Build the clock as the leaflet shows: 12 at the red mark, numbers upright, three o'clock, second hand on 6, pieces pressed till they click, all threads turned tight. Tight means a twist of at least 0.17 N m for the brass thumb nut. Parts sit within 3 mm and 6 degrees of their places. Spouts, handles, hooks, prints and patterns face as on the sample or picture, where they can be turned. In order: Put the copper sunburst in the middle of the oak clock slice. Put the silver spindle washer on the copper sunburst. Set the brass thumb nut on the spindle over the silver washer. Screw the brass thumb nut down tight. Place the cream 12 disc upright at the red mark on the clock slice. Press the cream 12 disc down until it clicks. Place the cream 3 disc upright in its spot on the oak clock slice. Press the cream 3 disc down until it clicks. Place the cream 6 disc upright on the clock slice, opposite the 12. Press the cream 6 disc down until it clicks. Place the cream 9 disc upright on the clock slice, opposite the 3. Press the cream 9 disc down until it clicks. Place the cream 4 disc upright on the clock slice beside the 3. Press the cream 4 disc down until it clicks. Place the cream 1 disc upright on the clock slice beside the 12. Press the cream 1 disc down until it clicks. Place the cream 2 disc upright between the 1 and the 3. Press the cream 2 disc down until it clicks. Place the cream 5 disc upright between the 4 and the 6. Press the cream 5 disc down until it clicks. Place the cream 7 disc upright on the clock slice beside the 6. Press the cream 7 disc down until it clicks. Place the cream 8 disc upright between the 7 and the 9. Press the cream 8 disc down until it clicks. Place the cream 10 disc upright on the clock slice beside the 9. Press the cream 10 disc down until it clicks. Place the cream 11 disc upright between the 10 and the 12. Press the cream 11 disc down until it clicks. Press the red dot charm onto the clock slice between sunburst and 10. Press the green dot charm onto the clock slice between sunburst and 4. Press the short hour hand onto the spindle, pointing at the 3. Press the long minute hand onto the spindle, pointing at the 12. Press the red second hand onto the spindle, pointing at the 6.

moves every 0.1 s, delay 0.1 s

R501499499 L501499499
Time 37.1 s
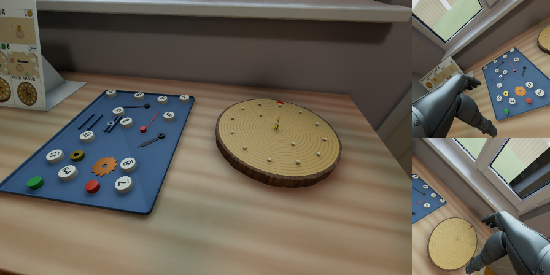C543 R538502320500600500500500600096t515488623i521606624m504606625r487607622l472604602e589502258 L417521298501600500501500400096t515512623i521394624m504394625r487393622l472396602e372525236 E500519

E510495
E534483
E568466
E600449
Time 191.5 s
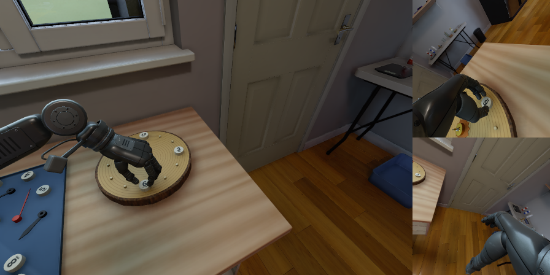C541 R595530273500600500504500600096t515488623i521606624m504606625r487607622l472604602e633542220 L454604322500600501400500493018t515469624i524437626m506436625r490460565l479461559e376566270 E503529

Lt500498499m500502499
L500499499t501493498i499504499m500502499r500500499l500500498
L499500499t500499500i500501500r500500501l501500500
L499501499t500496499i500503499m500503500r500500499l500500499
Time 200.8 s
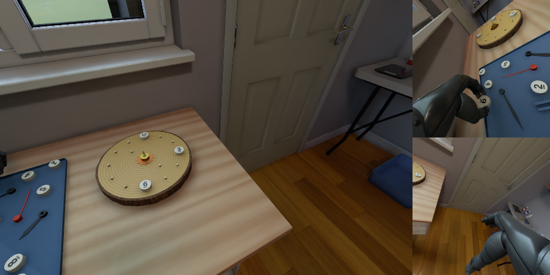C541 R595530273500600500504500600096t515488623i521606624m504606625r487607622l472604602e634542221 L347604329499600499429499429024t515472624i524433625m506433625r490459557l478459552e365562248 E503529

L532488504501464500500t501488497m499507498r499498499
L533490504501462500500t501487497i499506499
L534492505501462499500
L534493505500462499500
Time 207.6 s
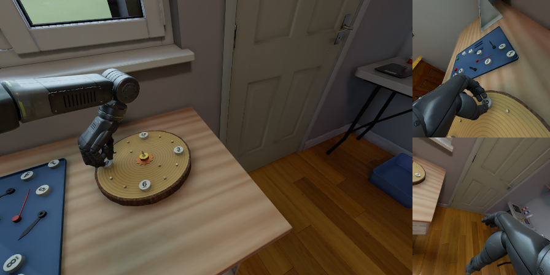C541 R595530273500600500504500600096t515488623i521606624m504606625r487607622l472604602e633542220 L422604341500600500570500572010t515465625i524440625m506441626r491460566l479461559e406538292 E503529

L499506499
L499506499
L499508500
L499510500
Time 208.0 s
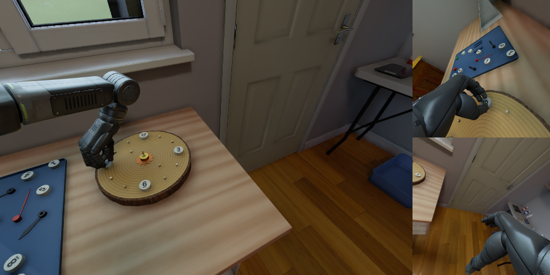C541 R594530273500600501504499600096t515488623i521606624m504606625r487607622l472604602e633542221 L421606342500600501569500572009t515466625i524441625m506442625r491460566l479461559e406539293 E503529

L500512500m501499500
L500513500
Lt500499499m501498501
hold
Lm500497501
Li501498502m500497502
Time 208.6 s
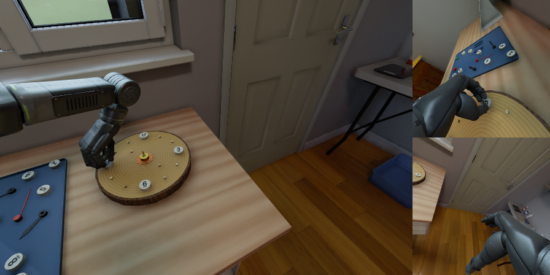C541 R594530273500600501504499600096t515488623i521606624m504606625r487607622l472604602e633542221 L421606342499600501569500572010t515467624i523442625m506442624r491460566l479461559e406540294 E503529

L500509501i501497502m500496502
L500503501t500497499
L500499501t500505499i500489501m500489501
L499496500t500512500i501482500m500483500
L499495499t500514501i501479500m500480500
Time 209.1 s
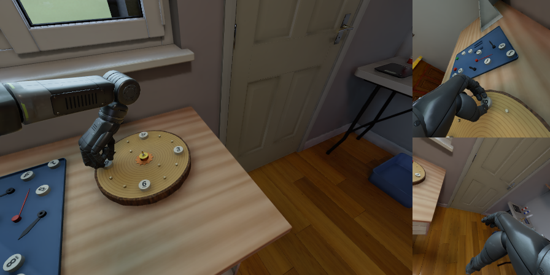C541 R594529273500600500504500600096t515488623i521606624m504606625r487607622l472604602e633542220 L421605341500600500570500572023t515470624i524433626m506432626r491460566l479461559e406539292 E503529

L500494498i500490500m500492500
L500496498i499500500m500501500e503494500
L499497499e503496501
Li500504500
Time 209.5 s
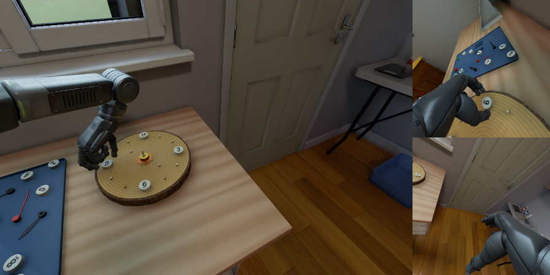C541 R595529273500600501504499600096t515488623i521606624m504606625r487607622l472604602e633542220 L421604341500600501570500572040t515480625i524425626m506425626r491460566l479461559e406538293 E503529

hold
L499499499
hold
hold
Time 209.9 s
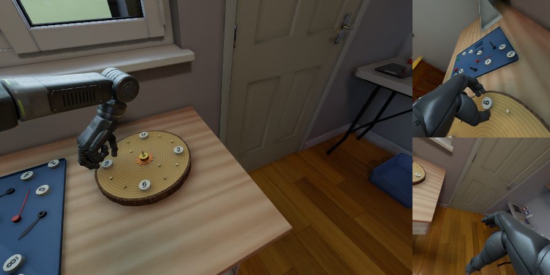C541 R595529273500600500504500600096t515488623i521606624m504606625r487607622l472604602e633542220 L421604341500600500570500572038t515480625i524427626m506426625r491460566l479461559e406538292 E503529

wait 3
L499498499
L498496499
L492490499499502500500
L484486498499506500500
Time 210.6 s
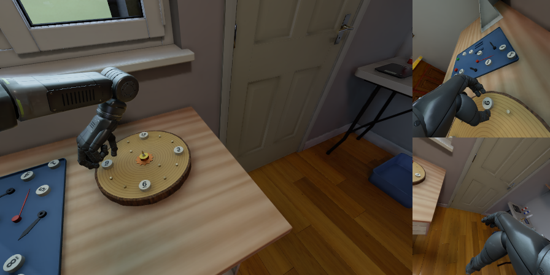C541 R594529273500600500504500600096t515488623i521606624m504606625r487607622l472604602e633542220 L421603341500600500570500572038t515480625i524427626m506426625r491460566l479461559e406537292 E503529

L471485497500510500500
L458486495500515500500
L447490494500519500500
L441494494500521500500e464495471
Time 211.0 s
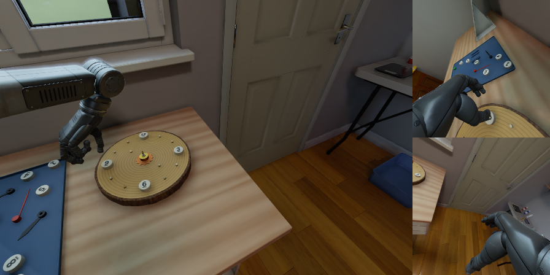C541 R594530273500600500504500600096t515488623i521606624m504606625r487607622l472604602e633542220 L411597340500600500579500562038t515480625i524427626m506426625r491460566l479461559e399534287 E503529

L437498494500522500500e464497468
L438502494500522500500e465501466
L439508494500522500500
L440512494500522500500e465519465
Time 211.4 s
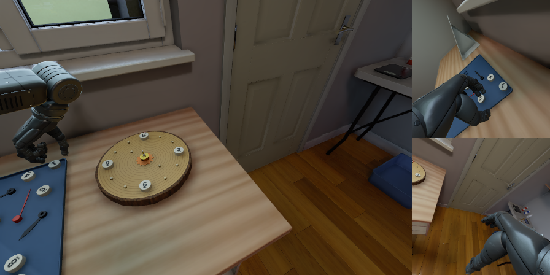C541 R595530273500600500504500600096t515488623i521606624m504606625r487607622l472604602e634542220 L386597338501600499594500535038t515480625i524427626m506426625r491460566l479461559e384534275 E503529

L448517494501519500500e469526469
L457522495501515501500e476526475
L473524497501510501500e487522484
L486521499500506501500e493518492
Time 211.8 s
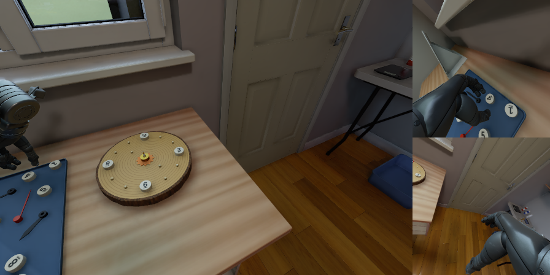C541 R595530274500600500504500600096t515488623i521606624m504606625r487607622l472604602e634542221 L363605336500600500600500506038t515480625i524427626m506426626r491460566l479461559e371545261 E503529

L496513499
L499507499
hold
hold
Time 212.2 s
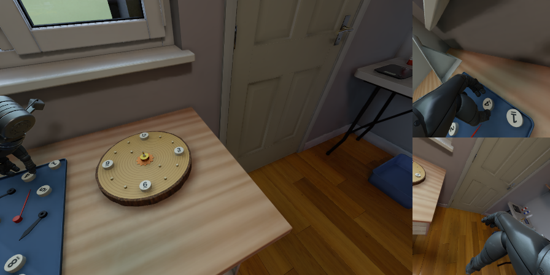C541 R595530274500600500504500600096t515488623i521606624m504606625r487607622l472604602e634542221 L361611336500600499600500503038t515480625i524427626m506426626r491460566l479461559e370548260 E503529

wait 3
L502498499
hold
L501499500
hold
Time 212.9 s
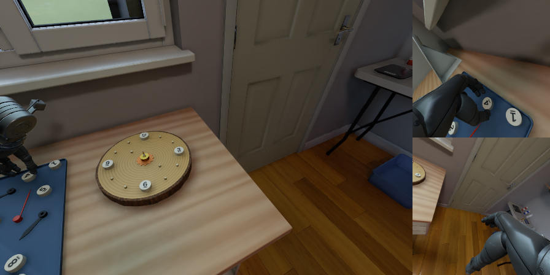C541 R595530274500600500504500600096t515488623i521606624m504606625r487607622l472604602e634542221 L361611336500600499600500503038t515480625i524427626m506426626r491460566l479461559e370548260 E503529

hold
hold
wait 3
L500500499501500499500
L500502498
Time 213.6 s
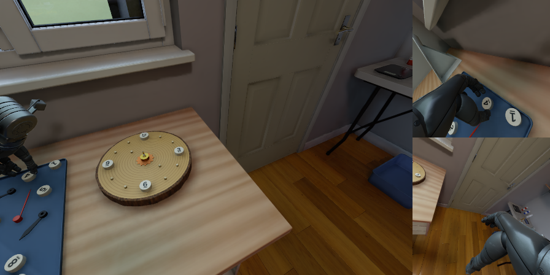C541 R595530274500600500504500600096t515488623i521606624m504606625r487607622l472604602e634542220 L361611336500600500600500503038t515480625i524427626m506426626r491460566l479461559e370548260 E503529

L500506498
L500509499t500497500i500505500m500503500
L500508500t500495500i500507500m500505500
L500505500t500495500i500507500m500505500
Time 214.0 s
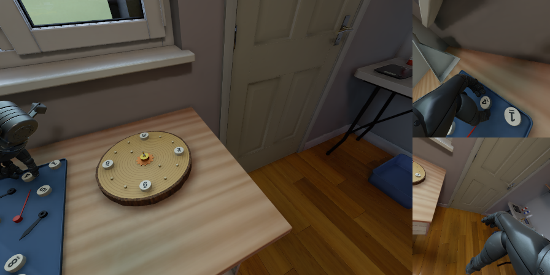C541 R595530274500600500504500600096t515488623i521606624m504606625r487607622l472604602e634542221 L361614336501600500600499503035t515479625i524429626m506428626r491460566l479461559e370549260 E503529

Lt500495500i500507500m500506500
Lt500495500i500507500m500506500
L500499499t500500499i500502500m500506500
Lt500496499i499504499m500501499
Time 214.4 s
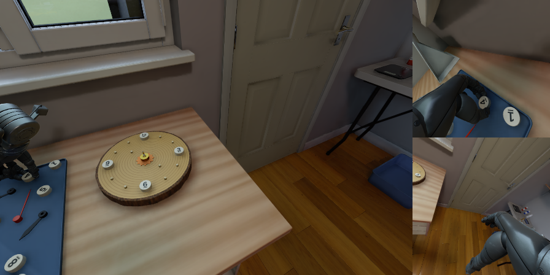C541 R595530274500600500504500600096t515488623i521606624m504606625r487607622l472604602e634542221 L361615336501600500600499503026t515475625i525436627m506434626r491460566l479461559e370549261 E503529

Lt501490498i499505498m500502498r500499499l500499499
Lt501485497i499507498m500503498r500500497l501500497
Lm500504498
Li499507498m499505498r500500497l501500497
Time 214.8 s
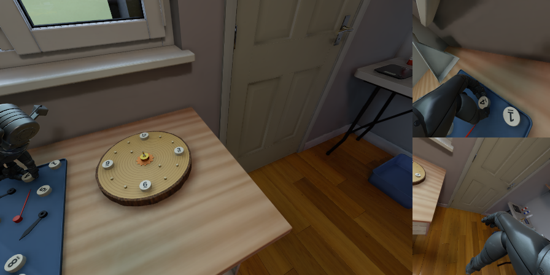C541 R595530274500600500504500600096t515488623i521606624m504606625r487607622l472604602e634542221 L361615336501600500600499503024t515474624i524437626m507434625r491460564l479461557e370549260 E503529

Li498508498m499506498r500500497l500500497
L500498499t502487497
L500496499r499500497l500500498
L500490499t502486496r499500497l500499498
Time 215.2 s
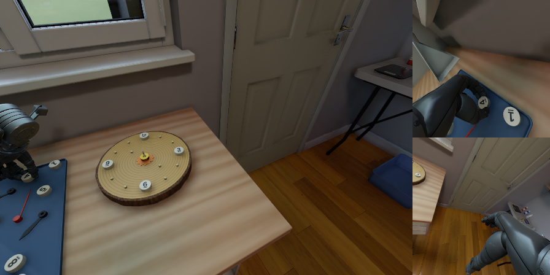C541 R595530274500600500504500600096t515488623i521606624m504606625r487607622l472604602e634542221 L361615335501600500600499503024t515474624i524437626m506434625r491460560l479461554e370549260 E503529

L501482500
L510474500500507500500r500499498
L524469500500517500500l500499499
L538470501500528500500
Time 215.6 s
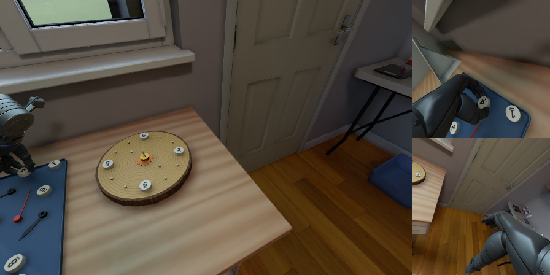C541 R595530274500600500504500600096t515488623i521606624m504606625r487607622l472604602e634542220 L364607336501600500600499496023t515474624i524437626m506434625r490460558l479460552e370548259 E503529

L548474502500536500500e495494486
L554480502500541500500t501486497r500499499l500499499e496495488
L557485502500542500500e497496491
L558490501500543500500e498498494
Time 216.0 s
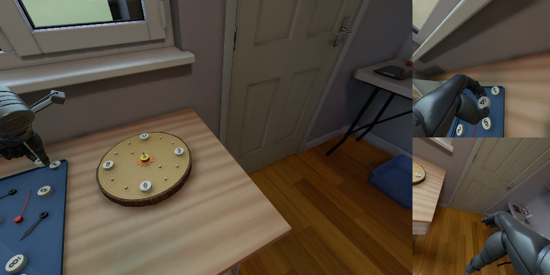C541 R595530274500600500504500600096t515488623i521606624m504606625r487607622l472604602e634542221 L387597337500600500581500441024t515474624i524437626m506434625r490459557l478459551e367545254 E503529

L557491502500543499500r500499499
L556493502500543499500
L556495502500542499500
L557496503500542499500
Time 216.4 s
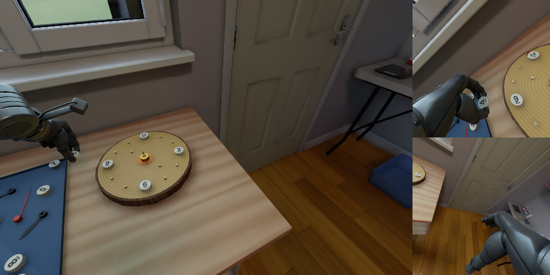C541 R595530274500600501504499600096t515488623i521606624m504606625r487607622l472604602e634542221 L410594338500600500532500405024t515474624i524437626m506434625r490458556l478458551e368545253 E503529

L557497503500542499500e508493513
L557499503500543499500
L557500503500543499500
L556502503500542499500
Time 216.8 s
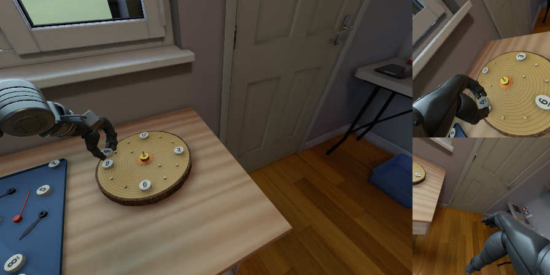C541 R595530273500600500504500600096t515488623i521606624m504606625r487607622l472604602e634542221 L434594339499600499472499404024t515474624i524437626m506434625r490458556l478458551e371542260 E503529

L557503502500542499500
L557505502499543499500e525499535
L556506503499542499500e530502538
L554509503500540499500e533509539
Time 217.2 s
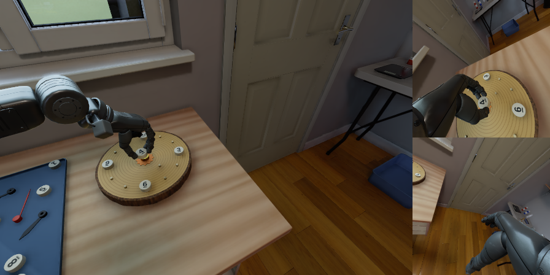C541 R595530273500600501504499600096t515488623i521606624m504606625r487607622l472604602e634542221 L454595340499600499427498431024t515474624i524437626m506434625r490458556l478458551e378541270 E503529

L550513502500537499500e534515537
L538517501500529499500e529516529
L523519500500518499500
L509516500501509499500
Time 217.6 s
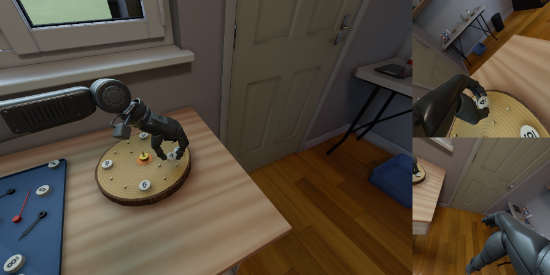C541 R594530273500600500504500600096t515488623i521606624m504606625r487607622l472604602e633542220 L472601342499600499404499471024t515474624i524437626m506434625r490458556l478458551e391546285 E503529

L502511499
L499504500
hold
hold
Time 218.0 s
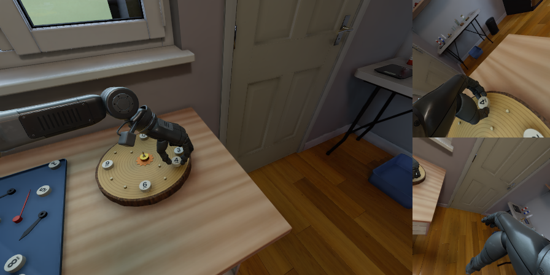C541 R595530273500600501504499600096t515488623i521606624m504606625r487607622l472604602e633542220 L474605342500600500403500476024t515474624i524437626m506434625r490458556l478458551e393550287 E503529

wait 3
L498499499
hold
L498499498
hold
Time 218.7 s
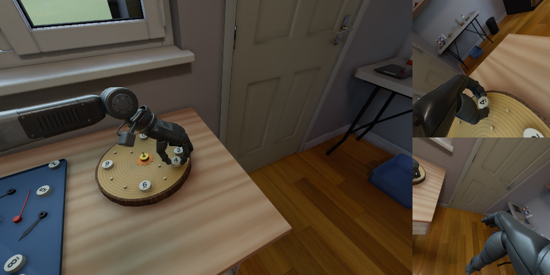C541 R595530273500600500504500600096t515488623i521606624m504606625r487607622l472604602e633542220 L474605342500600500403500476024t515474624i524437626m506434625r490458556l478458551e393550287 E503529

Li499509497r499499500
L499499500
hold
hold
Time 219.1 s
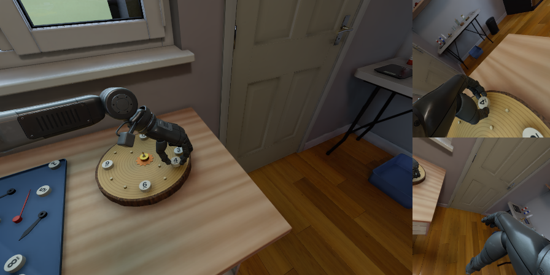C541 R595530273500600500504500600096t515488623i521606624m504606625r487607622l472604602e633542220 L473606342500600500403500476023t514474624i524437626m506434625r490457556l478458551e393550287 E503529

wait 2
L500500498500497500500
L501502498500495499500
L500504498
L499505499
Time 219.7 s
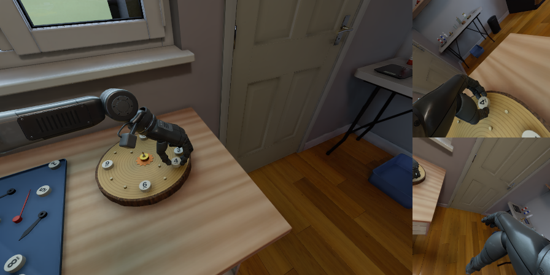C541 R595530273500600500504500600096t515488623i521606624m504606625r487607622l472604602e633542220 L474606341500600500404500473023t514474624i524437626m506434625r490457556l478458551e392550286 E503529

L499504499
L499503499
hold
L499500499
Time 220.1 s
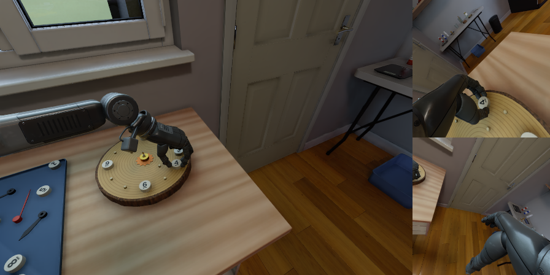C541 R595530274500600500504500600096t515488623i521606624m504606625r487607622l472604602e633542220 L474608341500600500404500472023t514474624i524437626m506434625r490457556l478458551e392551286 E503529

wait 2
L499499499t501493499i499504499m500503500
L499498499t500499500i500500501m500501500
L499497499t500501500i500499500m500499500
L499497499t500501500i500499500m500498500
L499495499t500502499i500498499m500498499
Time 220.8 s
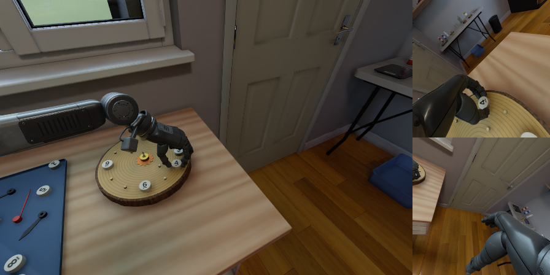C541 R595530274500600500504500600096t515488623i521606624m504606625r487607622l472604602e633542220 L474608341500600499404500472027t514476625i525435626m506433626r490457556l478458551e392550286 E503529

L499493500t500503500i500497500m500497500
L499492500t501504500i500492500m500496500r500501502l500501503
L498492501t501496500i499505499m501503500r501503510l501502509
L498493501t501489500i499508499m500510500l501502508
